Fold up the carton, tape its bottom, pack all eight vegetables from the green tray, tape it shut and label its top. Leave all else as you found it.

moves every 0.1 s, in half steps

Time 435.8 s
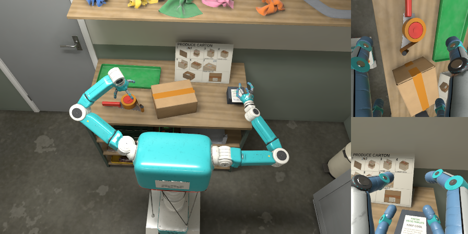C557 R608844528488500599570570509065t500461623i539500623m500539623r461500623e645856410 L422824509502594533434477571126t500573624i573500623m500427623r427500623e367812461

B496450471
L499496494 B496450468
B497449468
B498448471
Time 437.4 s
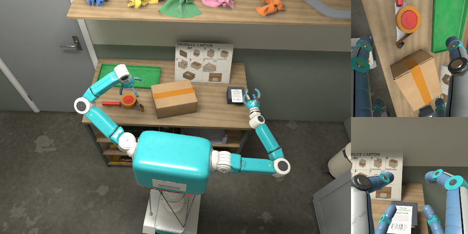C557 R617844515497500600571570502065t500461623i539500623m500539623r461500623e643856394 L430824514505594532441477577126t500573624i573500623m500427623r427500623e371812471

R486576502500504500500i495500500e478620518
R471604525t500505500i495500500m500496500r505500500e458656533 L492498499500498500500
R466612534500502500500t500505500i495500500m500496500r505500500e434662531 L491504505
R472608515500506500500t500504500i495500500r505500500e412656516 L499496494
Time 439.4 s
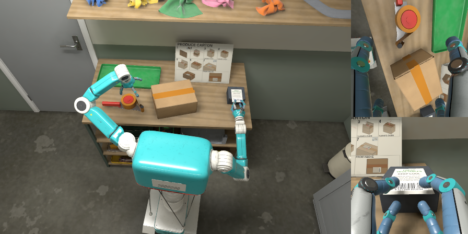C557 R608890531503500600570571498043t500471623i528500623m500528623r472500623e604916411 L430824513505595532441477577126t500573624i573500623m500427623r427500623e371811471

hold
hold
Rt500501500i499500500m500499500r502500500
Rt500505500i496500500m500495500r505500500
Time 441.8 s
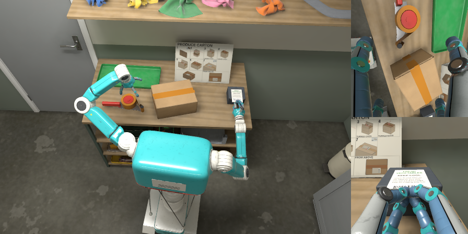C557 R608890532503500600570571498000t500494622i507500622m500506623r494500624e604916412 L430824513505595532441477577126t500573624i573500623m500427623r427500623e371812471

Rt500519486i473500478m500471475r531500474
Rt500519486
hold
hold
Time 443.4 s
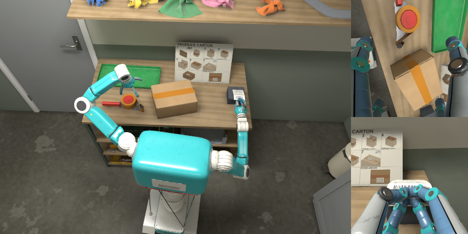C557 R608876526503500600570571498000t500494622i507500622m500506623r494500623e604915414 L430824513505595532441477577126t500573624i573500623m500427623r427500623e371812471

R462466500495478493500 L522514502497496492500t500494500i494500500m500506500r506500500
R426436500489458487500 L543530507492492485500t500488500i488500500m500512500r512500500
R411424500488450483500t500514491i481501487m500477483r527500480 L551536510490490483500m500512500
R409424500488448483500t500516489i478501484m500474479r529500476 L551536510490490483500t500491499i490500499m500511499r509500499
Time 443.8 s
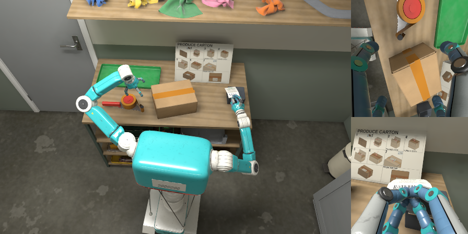C557 R597868527484505599574567509000t500494622i507500622m500506623r494500623e619904418 L436829514510595529436484576115t500564624i564500624m500435624r436500624e373813474

R407424500488448485500t500518488i476501482m500472477r532500473 L551534508490492483500t500494499i490500499m500511499r510500499
R409424500486448484500t500519486i475501480m500471475r533500471 L551534508490492481500t500495500i489500500m500511500r510500500
R409424500486446482500i475501481e525408581 L551536508490492481500t500495500i488500500m500512500r511500500
R405426499488446483500i475501481 L551536508490492483500t500494500i488500500m500513500r512500500
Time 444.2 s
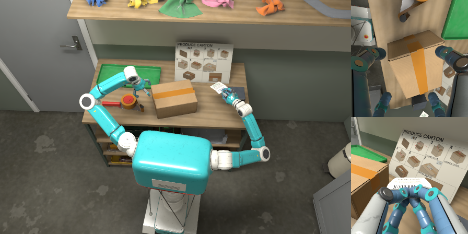C557 R574851527446521581574559534000t500494622i506500622m500506623r495500623e630882433 L449838516523595522430501571092t500555623i551500623m500450623r448500623e375817479

R401434501488446485500t500516489i478501484m500474479r530501475 L551536510490492483500t500493500i488500500m500512500r511500500
R399446501488446485500t500514491i481501487m500476482r528501478 L551536510490490481500t500492500i488500500m500512500r512500500
R393470500488446485500t501513492i483501489m500478484r526501480 L549536508490490481500t500491500i495500500m500505500r510500500
R387494501486446482500i483501489r526501480 L549534508490492483500t500491500i495500500m500505500r505500500
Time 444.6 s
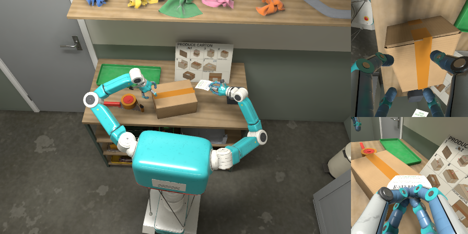C557 R552841527422535552562555556000t500494622i507500622m500506623r495500623e623868454 L461846518534593516426516566070t500546623i538500623m500463623r461500623e379821485

R385512501486448482500i483501489r526501479 L551534508490492483500t500490500i497500500r504500500
R385520501488448485500 L551536510490492483500t500498499i495500499m500505499r505500499
R385524501488450485500i483501489r527501479 L551536508490490481500t500494498i487500497m500512497r512500497
R385524503488450483500t501513492i483501489r527501479 L547532507492490483500t500499500i499500500m500501500r502500500
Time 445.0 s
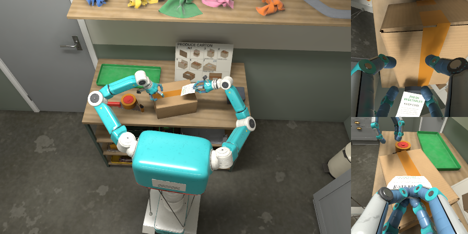C557 R527845527414549515543555571000t500494622i507500622m500506623r495500623e605861472 L472855520545589511425531559057t500539623i533500622m500468622r468500623e383827490

R385524501488450483500t501513492i484501490r527501479 L528520503495496489500t500493500i493500499m500506499r507500499
R391522500490452485500t501513492i484501490r527501479 Lt500498501i505500501m500494501r494500501
R432512498493470491500t501513492i484501490r527501479 Li504500501m500495501r495500501
R476502497t501513492i484501490r527501479
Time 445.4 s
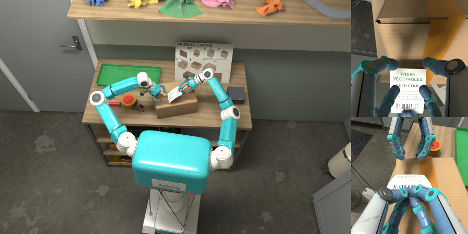C557 R506850527420557483524558578000t500494622i507500622m500506623r495500623e583853483 L476857521549586510426536557053t500534623i532500623m500468622r468500623e384829491

Rt501513492i484501490r527501479
Rt501513492i484501490r527501478
Rt501513492i484501490r527501478 Li501500500
Rt501513492i484502490r527501478
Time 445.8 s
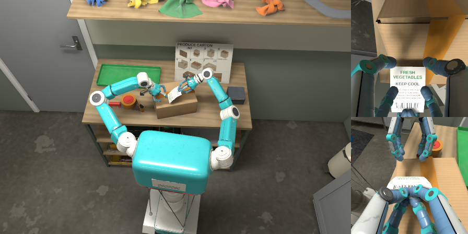C557 R506850527420557483525558578000t500494622i507500622m500506623r495500623e583853483 L476857521549587510426536557056t500535623i534500623m500465623r465500623e384829491

Rt501513492i484502490r527501478
Rt501513492i484502490r527501478 L500498500
Rt501513492i484502490r527501478
Rt501513492i484502490r528501478
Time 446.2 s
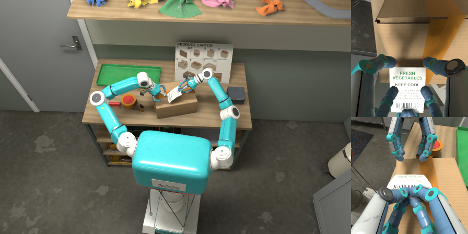C557 R506850527420557483525558578000t500494622i507500622m500506623r495500623e583853483 L476857521549587510426535557056t500535623i535500623m500465623r465500623e384829491

Rt501513492i484502490r528501477
Rt501513492i485502490r528501477
R500506500500500498500t501513492i485502490r528501477
R502524500500500496500t501513492i485502491r528501477
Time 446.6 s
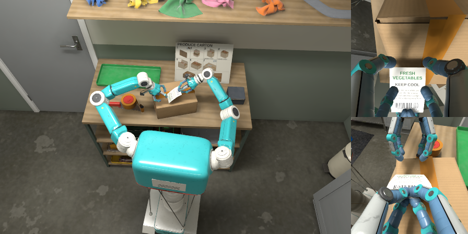C557 R507851527420557483525558578000t500494622i507500622m500506623r495500623e583853483 L476857521549587510426535557056t500535623i535500623m500465623r465500623e384829491

R504538500503498494500t501513492i485502491r528501477 L514500502
R508544501503500492500t501513492i485502491r528501477 L541506509500498500500
R514546504t501513492i485502491r528501477 L563510513
R520548504500500498500t501513492i485502491r528501477 L571510512
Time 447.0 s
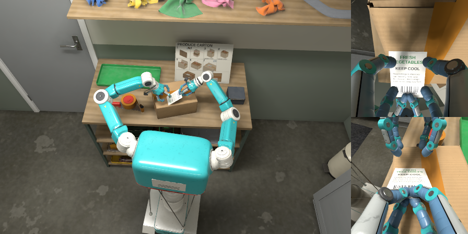C557 R508861528422561484527556578000t500494622i507500622m500506623r495500623e584857482 L484859523549587510425535556056t500535623i535500623m500465623r465500623e391830495

R520546502t501513492i485502491r528501477e509534491 L561512511
R516542502t501513492i485502491r528501476 L545516507
R508528499t501513492i485502491r528501476 L528516505
R504510498t501513492i485502491r528501476 L512508501
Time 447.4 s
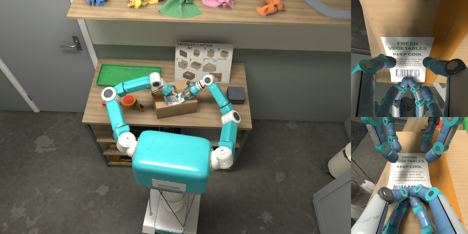C557 R512870528423561483527556578000t500494622i507500622m500506623r495500623e586863480 L494863525549587510425535556056t500535623i535500623m500465623r465500623e400831500

Rt501513492i485502491r528501476 L502500498
Rt501513492i485502491r528501476
Rt501513492i485502491r529501476
Rt501515491i482502489m500475482r531501473 L500502498
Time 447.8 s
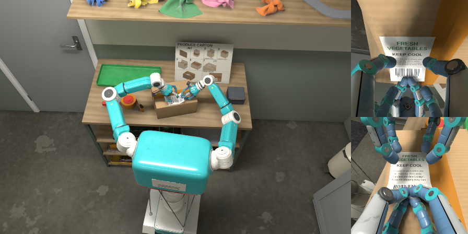C557 R512870528423561483527556578000t500494622i507500622m500506623r495500623e586863480 L494863525549587510425535556056t500535623i535500623m500465623r465500623e400831500

Rt501517488i479502486m500473478r533501469 L502514496
Rt502519487i477502483m500471475r535501466 L504524496e498504500
Rt502519487i477502484r535501466 L502526496e498504500
Rt502518487i477502484r535501466 L500520498e496508500
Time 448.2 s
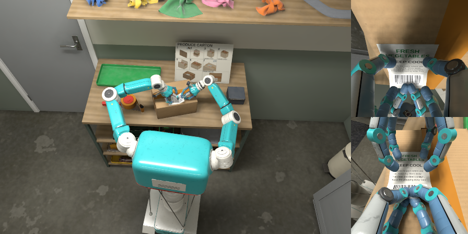C557 R512870528423561483527556578000t500494622i507500622m500506623r495500623e586863480 L495868525549586510425536556056t500535623i535500623m500465623r465500623e400833500

Rt502518487i477502483r535501465 L500514498e502510502
Rt502518487i477502483r535501465 L500514498
Rt502518487i477502484r535501465
Rt502518487i477502484r535501465 Lt500502501
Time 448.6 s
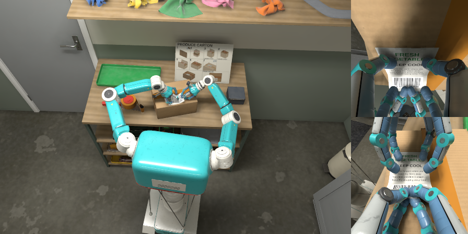C557 R512870528423561483527556578000t500494622i507500622m500506623r495500623e586863480 L495868525549586511425535557055t500533622i533500622m500465623r465500623e399833500

Rt502518487i477502484r535501465 Li502500501
Rt502518487i477502484r535501465 Lt500503501
Rt502518487i477502484r535501465 Li503500501
Rt502518487i477502484r535502465
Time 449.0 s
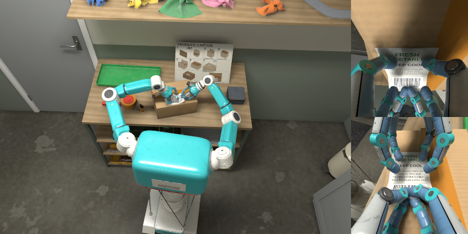C557 R512870528423561483527556578000t500494622i507500622m500506623r495500623e586863480 L495868525549586511425535557054t500533622i533500622m500465623r465500623e399833500

Rt501509494i488501493m500484489r521501485 Lt500511501i510500501m500494500r494500500
Rt500500501i499500500m500499500r501500500 Lt500512501i512500501
Rt500499500i502500500m500501500r499500500 Lt500514502i513500501
R500498498t500498500i503500500m500502500r497500500 L500512498t500514502i514500501
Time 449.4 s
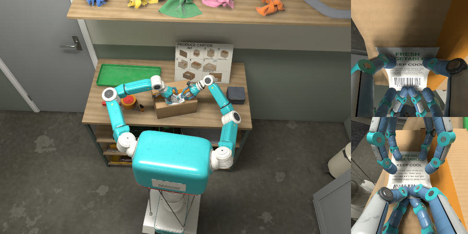C557 R512870529423561483527556578002t500492623i508500623m500508624r494500624e586863480 L495868525549586511425535557061t500535622i535500622m500460623r461500623e399833500

Rt500497499i504500499m500503499r497500499 Lt500515502i515500501
Rt500492499i507500500m500508499r490500499 Lt500516501i515500501
Rt500481500i516500501m500516500r479500499 Lt500516501i515500501
Rt500484500i514500501m500515500r475500499 Lt500516501
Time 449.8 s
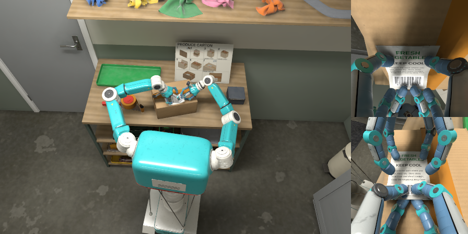C557 R511871529423561484528556578017t500484622i515500623m500515623r490500622e586863480 L495868525549586511426535557065t500538622i538500622m500460623r460500623e400833500

Rt500490500r475500499 Lt500516501i515500502
Rt500498501m500509501r477500500
Rt500500501m500509501r480500501 Lt500514501
Ri501500500m500509501r480500502
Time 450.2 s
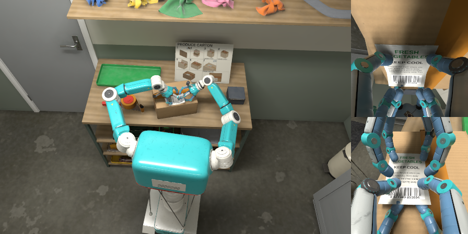C557 R511870529422561484527555579034t500474623i525500623m500522622r478500619e586863480 L495868524550586511426536557068t500541623i540500623m500460623r460500623e400833500

Rr481500503 Lt500513501i514500501
Rm500507502r481500503
R504500496m500507502
R504500496r482500504
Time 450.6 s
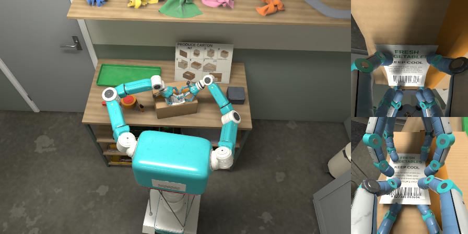C557 R511869529422561484527556579039t500474623i525500623m500526623r472500621e586862480 L496868524550586511426535557069t500542623i540500623m500460623r460500623e400833500

Lt500512501
R500502500
R500500500m500502501r489500504
R502500500r490500504 Lt500511501
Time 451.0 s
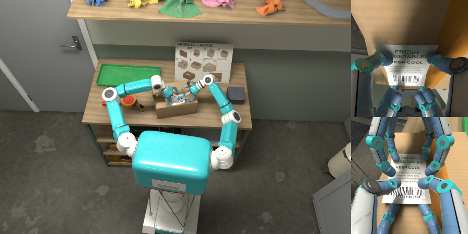C557 R512869528423561483527556578042t500474623i525500623m500530624r469500623e586862480 L496868524549586511426535557069t500542623i540500623m500460623r460500623e400833500

R502498500m500498500r492500504 Lt500510501i514500501
R504498500m500496499r493500503
R510498501m500495499r494500502 Li515500501
R518498504r496500501 Lt500509501
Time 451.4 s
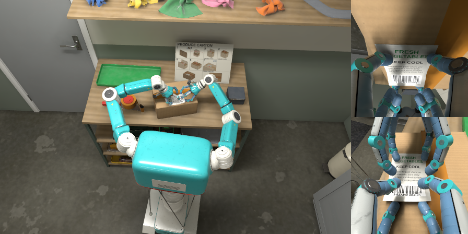C557 R513868529423561483527556578040t500474623i525500623m500528624r467500626e586862480 L495868524549586511426535557069t500542623i540500623m500460623r460500623e400833500

R525496507r498500500
R533496508r500500499 Lt500508501
R543488511r503500499 L496508500
R555474514r507500498 L496490500t500507501
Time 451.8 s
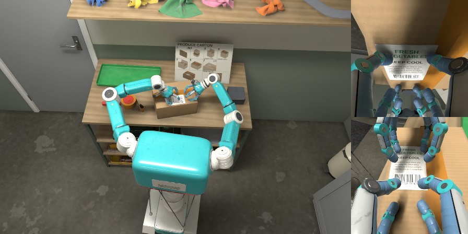C557 R521867530423561483527556578038t500474623i525500623m500526623r467500625e590860479 L495867525549586511425535556070t500543623i541500624m500460623r460500623e400833500

R567462514r507500498 L500482500494500515500
R575456515 L510484499489500541500t500495499i493500499m500506499r506500499
R583460515 L518494498487500561500t500486498i475500496m500515497r515500497
R589468518 L520508500484502567500t500480496i467500493m500522494r522500494
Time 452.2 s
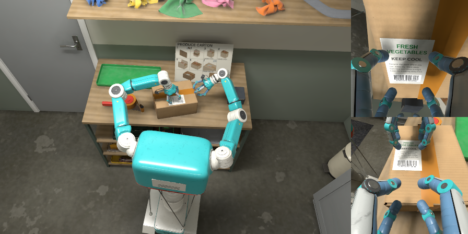C557 R537859534423561483527556578038t500474623i525500623m500526623r473500623e594853479 L496866525524597505418518554064t500542623i542500624m500465622r465500622e414825503

R587478518 L512520499488500553500t500499500i503500500m500495501r495500501
R581482515 L506526499495500526500t500503501i507500501m500490502r490500502
R573488514 L498524498t500508501i513500502m500485503r485500503
R561492513 L496518498r492500501
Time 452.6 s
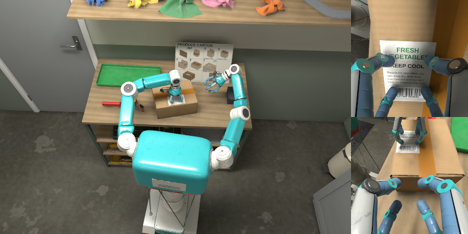C557 R555856538423561483527556578038t500474623i525500623m500526623r474500623e596845479 L497871525500600499416500554062t500539623i538500623m500463623r463500623e428824504

R547494509 L500510498t500502500i502500500
R534496506 Li502500501
R520500504 Lt500502501r495500501
Li503500502m500498501r494500501
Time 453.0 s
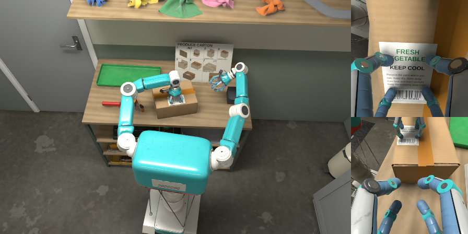C557 R563855539423561483527556578038t500474623i525500623m500526623r474500623e594840479 L497871525501600500416500554066t500540623i539500622m500460623r463500623e428824504

hold
L500508500500500500500i503500501r494500500
Li504500501m500499500r495500500
Lr495500501
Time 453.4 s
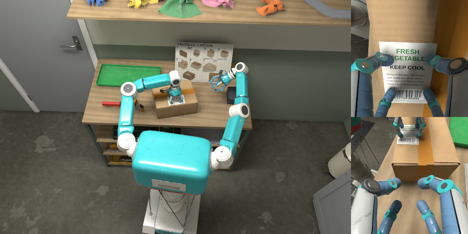C557 R563855539423561483527556578038t500474623i525500623m500526623r474500623e594840479 L497871525500600500416500554067t500541623i539500623m500460623r458500623e428824504

hold
Li505500501r498500501
R500498500
Lt500501500
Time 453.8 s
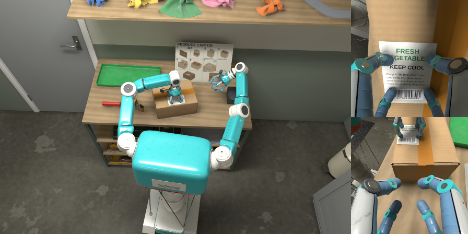C557 R563855540423561483527556578038t500474623i525500623m500526623r474500623e594840479 L497871525500600500416500554068t500541623i540500623m500459623r458500623e428824504

Li505500501
Lr498500501
Rt500496500i504500500m500504500r497500500 L498506498t500505499i510500500m500496500r494500500
Rt500488500i512500500m500512500r489500500 L498494498t500515499i520500500m500487500r484500500
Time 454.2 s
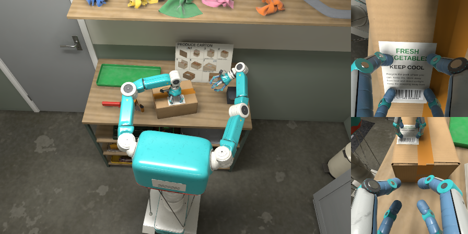C557 R563855540423561483527556578038t500474623i525500623m500526623r474500623e594840479 L497871525500600500416500554069t500542623i540500623m500459623r458500623e428824504

Rt500480500i520500500m500520500r480500500 L498480498t500516500i527500499m500485500r478500499
Rt500478500i523500500m500523500r477500500 L498456498t500511500i517500499
L493436495t500504500i503500499r495500499
L481422490i495500500m500497500r503500500
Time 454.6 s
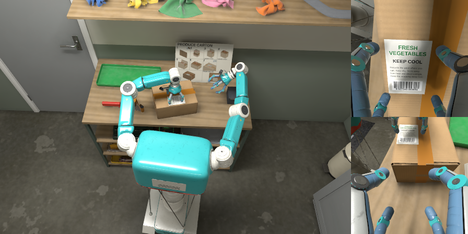C557 R563855540423561483527556578084t500451624i548500624m500548624r452500624e594840479 L497864525500600500416500554099t500557623i562500623m500445623r439500623e428820503

L472418485
L456420479
L445428474e451448474
L435440472
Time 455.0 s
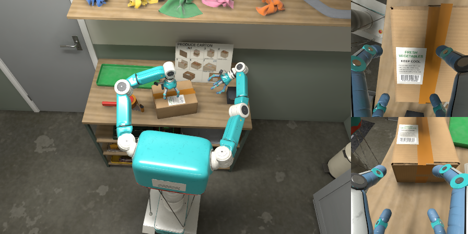C557 R563856540423561483527556578090t500448624i551500623m500552624r448500623e594840479 L488847521500600500416500554100t500557623i558500623m500443623r443500623e420810499

L435450472
L444468476
L458480481e460484481
L477490489
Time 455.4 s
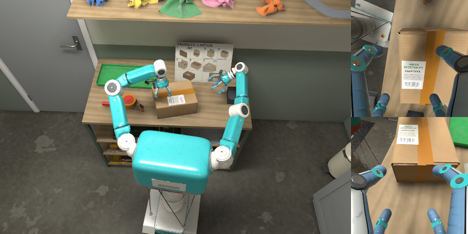C557 R563855540423561483527556578090t500448624i551500623m500552624r448500623e594840479 L476840517500600500416500554100t500557623i557500623m500443623r443500623e409806494

L493494495
hold
hold
hold
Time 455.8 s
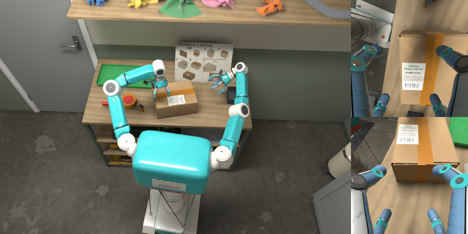C557 R563856540423561483527556578090t500448624i551500623m500552624r448500623e594840479 L475840516500600500416500554100t500557623i557500623m500443623r443500623e408805494

hold
hold
hold
hold
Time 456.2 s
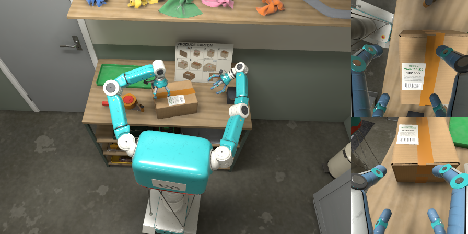C557 R563856540423561483527556578090t500448624i551500623m500552624r448500623e594840479 L475840516500600500416500554100t500557623i557500623m500443623r443500623e408805494

hold
hold
hold
hold
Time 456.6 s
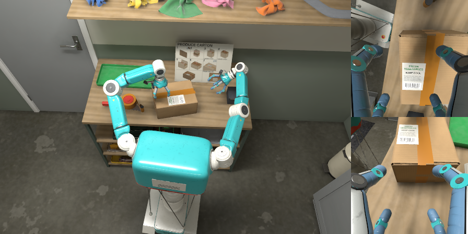C557 R563856540423561483527556578090t500448624i551500623m500552624r448500623e594840479 L475840516500600500416500554100t500557623i557500623m500443623r443500623e408805494

hold
hold
hold
hold
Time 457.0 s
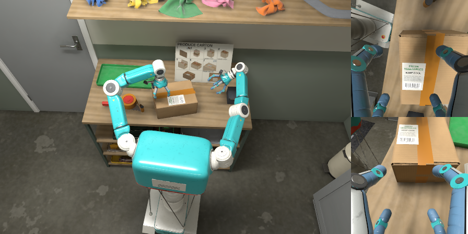C557 R563855540423561483527556578090t500448624i551500623m500552624r448500623e594840479 L475840516500600500416500554100t500557623i557500623m500443623r443500623e408805494

done
